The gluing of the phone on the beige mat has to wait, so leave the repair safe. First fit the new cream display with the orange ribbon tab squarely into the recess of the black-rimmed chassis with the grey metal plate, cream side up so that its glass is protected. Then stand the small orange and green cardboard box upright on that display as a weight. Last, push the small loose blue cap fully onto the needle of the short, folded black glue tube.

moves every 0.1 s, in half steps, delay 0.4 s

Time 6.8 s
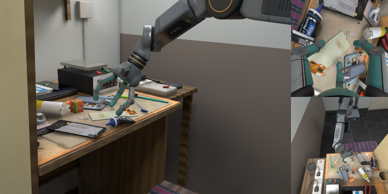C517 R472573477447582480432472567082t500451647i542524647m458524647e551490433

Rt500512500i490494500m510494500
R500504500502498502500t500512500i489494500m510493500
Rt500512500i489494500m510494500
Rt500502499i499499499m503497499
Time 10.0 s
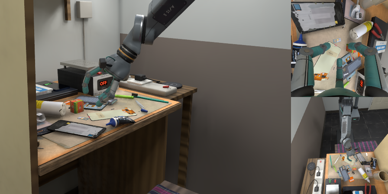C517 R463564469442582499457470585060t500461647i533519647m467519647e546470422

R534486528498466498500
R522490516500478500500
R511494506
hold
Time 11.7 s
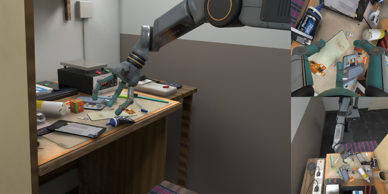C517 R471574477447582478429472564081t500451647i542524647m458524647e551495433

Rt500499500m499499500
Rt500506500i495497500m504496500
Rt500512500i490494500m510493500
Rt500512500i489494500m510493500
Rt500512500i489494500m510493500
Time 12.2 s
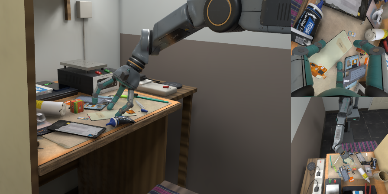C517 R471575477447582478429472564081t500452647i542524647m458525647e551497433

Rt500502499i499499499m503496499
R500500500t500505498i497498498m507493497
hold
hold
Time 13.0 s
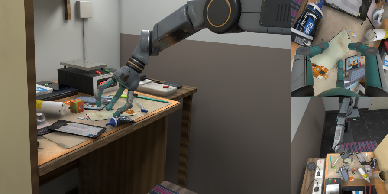C517 R471576477447582478429472564060t500461646i529516645m466524647e551498433

R500488500
R500474500
R500450500
R497432495500504500500
R486434486500518500500
R474444474500532502500
R464464462500546502500
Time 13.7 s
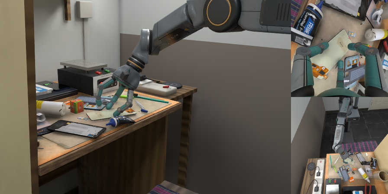C517 R471575477447582478429472564060t500460646i529516645m466524646e551497433

R458478457500554502500
R457488455502558502500
R455494454502560500500
R455496452502560500500
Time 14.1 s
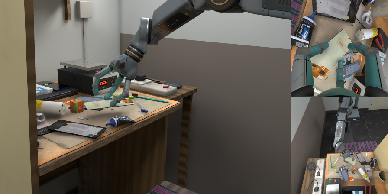C517 R468566475445582483435472571060t500460646i529516645m466524646e550486431

R453496452500558502500
R456496457500554502500
R462498462500548502500
R472496473502534502500
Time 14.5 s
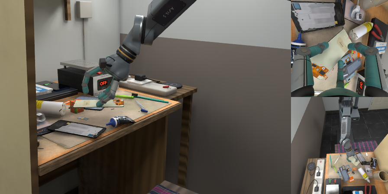C517 R461564468442581502463471588060t500460646i529516645m466524646e545470421

hold
R493496493502510500500
hold
hold
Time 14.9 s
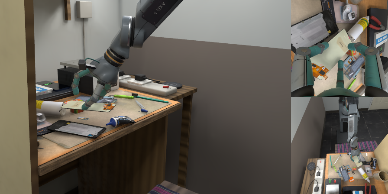C517 R455564463444581516485471595060t500460646i529516645m466524646e541467414

hold
R502498498
hold
hold
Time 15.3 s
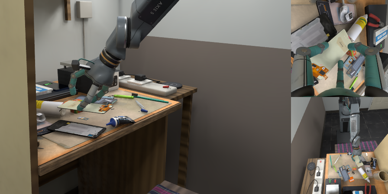C517 R453564462445581520492470595060t500460646i529516645m466524646e539466411

R495504481500498502500
R488510462499498504500t500504499i501501500m504494499
R481518440499496506500i502502501m503494500
R477522429501496506500t500503500i503502501
R476526431501496506500m502495500
R479530438501498506500
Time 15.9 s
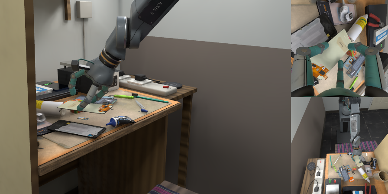C517 R453564461445581520492470595060t500460646i529516645m466524646e538466411

R488534458i501501500
R498534475t500503499
R508524489
R513514494i501500500
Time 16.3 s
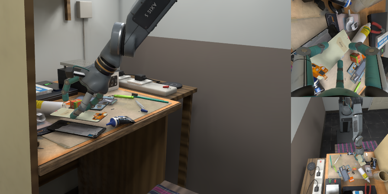C517 R449567452442579519491470595063t500460647i531518646m465523647e536466407

R513504496
Rm502497499
R507498497
hold
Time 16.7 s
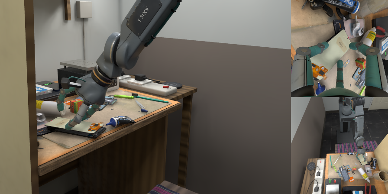C517 R448573446440578519491470595063t500460646i532519646m465522647e533468405

hold
hold
hold
R502498500502498498500
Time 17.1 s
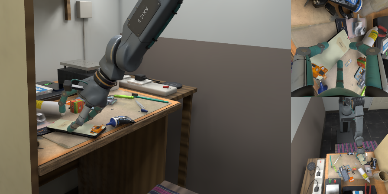C517 R450574446440578519491470595064t500460646i532519646m465523647e534468405

hold
R500498500
R500498498502500498500
hold
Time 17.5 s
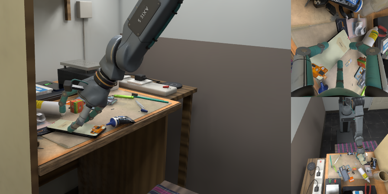C517 R450574446440578519491470595064t500460646i532519646m464523647e534468405

hold
R502496500
hold
hold
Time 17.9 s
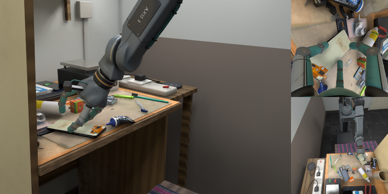C517 R450574446441578520490469594064t500460646i532519646m464523647e533468405

Rt500502500
hold
Rt500501500i502501500m501497499
Rt500498500i504503501m499499500
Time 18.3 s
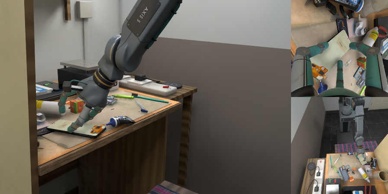C517 R450574446441578520490468594064t500460646i532519646m464523647e533468405

R502496498t500496500i506503501m497500500
hold
hold
Ri501501500
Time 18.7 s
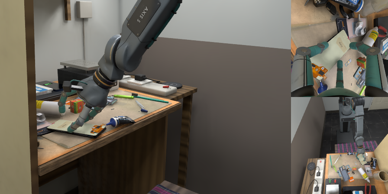C517 R450574446441578520490468594065t500459647i533519646m464522646e533468405

R502496500
R502490500
R502470500
R501448504502502500500
R502432525506508501500
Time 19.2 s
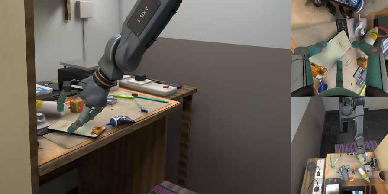C517 R450574445441578520490468594073t500456647i538522647m462522647e533468404

R504430549510518502500
R504438580517528505500
R504452602523538506500
R504468600523536508500
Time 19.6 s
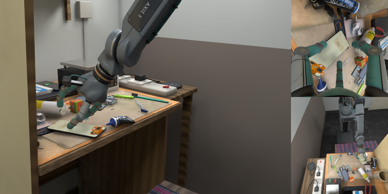C517 R450568446441578521491467594073t500455647i538522647m462522647e535464404

R505484584519530511500
R503492567512522512500
R503496555510516516500
R502496549510514516500
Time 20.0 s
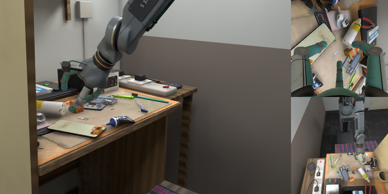C517 R450560458443574535504460591073t500455647i538522647m462522647e536462404

R503496547509510518500
R503500547505506521500
R505502547498502526500
R504502539494500527500
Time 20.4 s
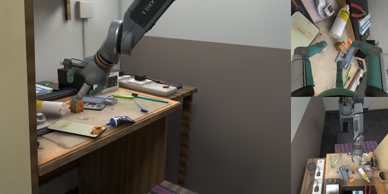C517 R450559470444568548519454587073t500455647i538522647m462522647e536466407

R502502525495498521500
R502502512
hold
hold
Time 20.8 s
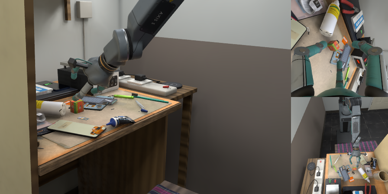C517 R450559477438560550526456586073t500455647i538522647m462522647e537469411

hold
hold
R493518507t500504500i497498500m503498500
R484538514500502502500t500505500i496497500m504497500
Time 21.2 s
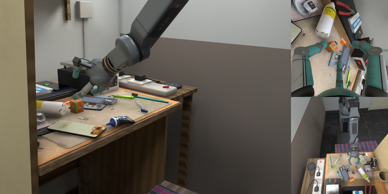C517 R450560479434558549528459587073t500455647i538522647m462522647e538470413

R475554520t500505500i495497500m504497500
R470558524t500501500i499499500m501499500
R470552524t500508499i490495498m510495498
R473544520t500503500i498499500m503499500
R481528515500500500500t500508499i490494498m509495498
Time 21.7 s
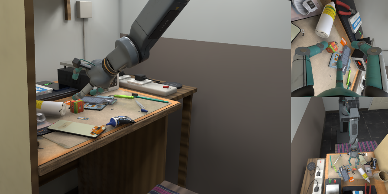C517 R449563480434558549529459587066t500459647i536520647m464520647e537476414

Rt500498501i502501501m498501501
hold
Rt500496500i505503501
hold
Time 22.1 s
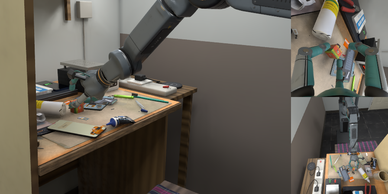C517 R445570483435557549529459587053t500465646i530517646m470517646e535485415

hold
Rt500506500i494497500m505497500
Rt500511500i489494500m511494500
Rt500511500i489494500m511494500
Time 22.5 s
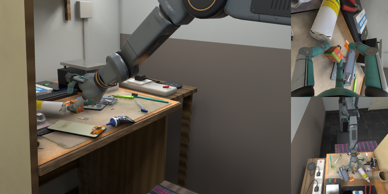C517 R443572484435557549529459587057t500463647i531518647m469518647e535489415

Rt500501500i497498499m502499499
Rt500503498i496497497m505497497
Rt500506497i494496496m507495496
Rt500506498
Ri496498499m505494498
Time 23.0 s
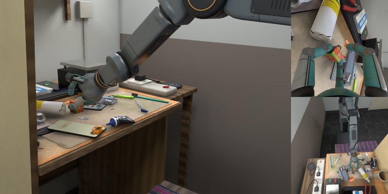C517 R443572484435557549529459587039t500472647i523514647m476514647e535489415

Rt500505499
hold
Rt500506498m505493498
hold
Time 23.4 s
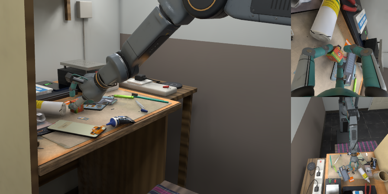C517 R443573484435557549529459587033t500473646i517510643m479514645e535489415

hold
R505476497
R505456495
R508432485500498500500
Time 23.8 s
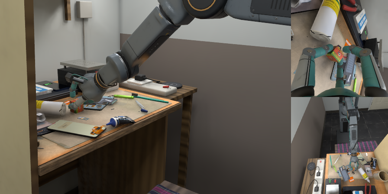C517 R443573484435557549529459587032t500473646i516509643m478514646e535489415

R509424471500494500500
R508438438502488498500
R505458408504480499500
R505482381504472499500m505492497
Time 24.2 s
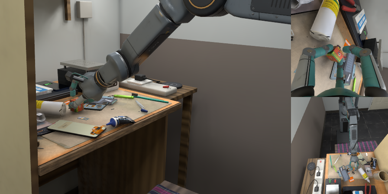C517 R443571484435557549529459586031t500473646i516509643m478514646e535487415

R502498373504468501500
R504510373500466502500
R503518377497466504500
R504522397497470504500
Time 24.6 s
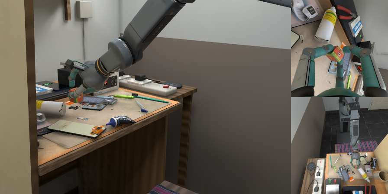C517 R444561477432557547525458587031t500473646i516509643m478514646e536475412

R503518419497476504500
R502512448497484504500
R500506472
R502502488m504492497
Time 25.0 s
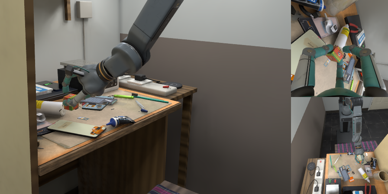C517 R445562458425556536510457590031t500473646i516509643m478514646e535467407

hold
hold
hold
R502512498500500498500
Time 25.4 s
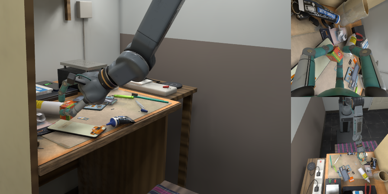C517 R445564447421555527502458591031t500473646i516509643m478514646e534467405

R503524496499500496500
R503532496
R502528498501500496500
R502520498
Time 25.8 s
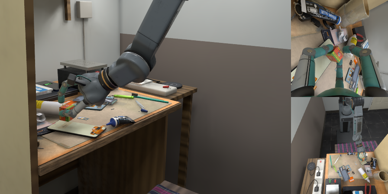C517 R445565447421555526501458591032t500473646i516509643m477513646e534467405

hold
R502502498500500500500
hold
R502496500
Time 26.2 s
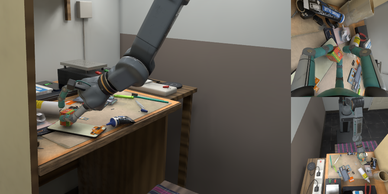C517 R445569446422557526500459591032t500473646i516509643m477513646e533470406

hold
hold
Rt500504499m504495498
Rt500501500m501498500
Rt500499500i501501500m499500500
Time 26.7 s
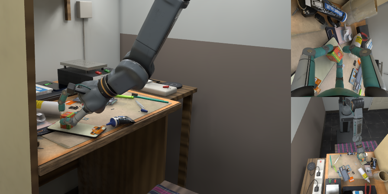C517 R445571446422557526500458591032t500473646i516509643m477513646e533471406

Rt500497500i503502500m497501500
Rt500495500i505503501m496502500
Rt500487500i515509502m489507500
Rt500491500i515509502m491506500
Ri512507502m494504500
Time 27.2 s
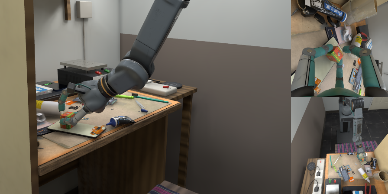C517 R445570446422557526500458591033t500472646i516509643m476514646e533471406

Rt500499500i507504501
hold
hold
R502494500
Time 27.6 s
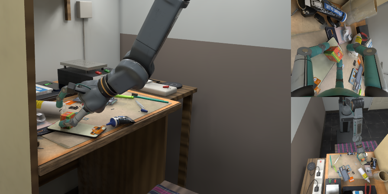C517 R445570446422557526500458591057t500461646i528516645m467519646e533471406

R502490498
R513480496
R522468491
R532454489
R538444488
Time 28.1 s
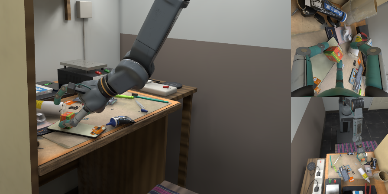C517 R445570446422557526500458591064t500460646i535520646m465520646e533471406

R538434488
R536430488
R532432489
R526442492
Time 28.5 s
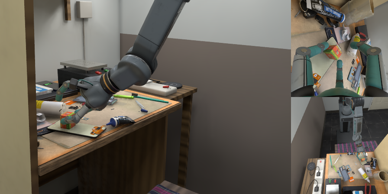C517 R448566445422557526500458591064t500460646i535520646m465520646e535464405

R517458495
hold
hold
hold
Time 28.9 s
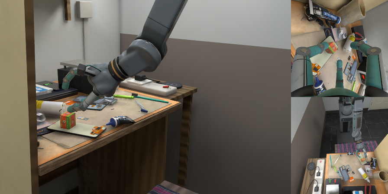C517 R452557444422557526500458591064t500460646i535520646m465520646e539456404

hold
Rm499500500
Rt500493502i506503502m494503502
Rt500481504i517510504m483510504
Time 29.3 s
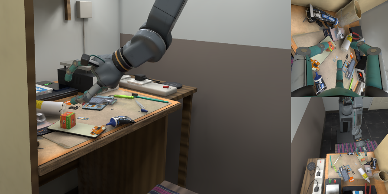C517 R454552443422557526500458591064t500460646i535520646m465520646e541451403

Rt500469502i528516502m472516502
Rt500467498i529517498m471517498
hold
Rt500489497
hold
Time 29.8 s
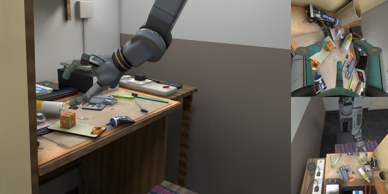C517 R454552443422557526500458591091t500446650i546527650m454527650e541451402

hold
hold
R515498510512494490500t500506501i495497500m505497500
R527498520526486478500t500514501i490494500m510494500
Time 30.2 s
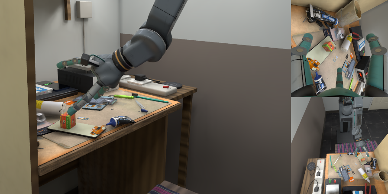C517 R454552443422557526500458591142t500418647i570541647m430541647e541451402

R541498533538480467500i491494499m509495499
R547498538545476461500t500509499i491495499m508495499
R552500543545472457500t500505499i491495499m508495499
R554502543546470455500t500505500i489494500m510494500
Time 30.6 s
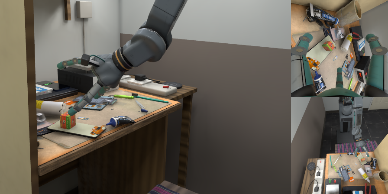C517 R456552444424559527496454589134t500425647i565537647m435537648e542451403

R554502545544468454500t500506500i489493500m510494500
R554504545542468454500t500507500i489493500m511494500
R556506545540466452500t500508500i489494500m510494500
R557510548536462451500t500508500i489494496m510494498
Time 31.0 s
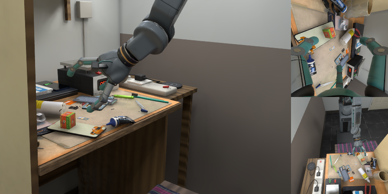C517 R462553450432566531477439576112t500434647i554531646m445532647e544448403

R557512548532460450500t500508500i489494492m510494494
R555514547528458454500t500509500i488493487m510494490
R550514542523464459500t500509499i490494490m511494488
R541512535517470466500t500512494i491495495m510494492
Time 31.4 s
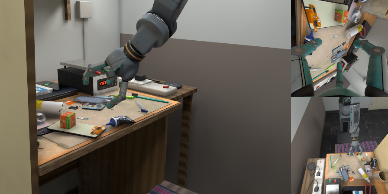C517 R470554457443573536450433555086t500443647i541523646m458524647e546447405

R534510530512474474500t500512490i492495499m510495496
R530508527510478477500t500512488i495497500m506497499
R534510530508474477500t500511492i495497500m505497500
R541516537509466471500t500508496m504497500
